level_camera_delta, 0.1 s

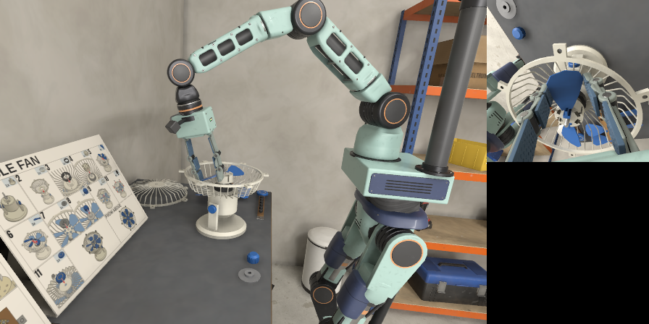R -78 256 797, 29 95 9, -93 25 26, 50. Base. Camera 449, 2 26 97, 100 -7 0

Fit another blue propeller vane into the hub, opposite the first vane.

R500502499500500500490 B500500500
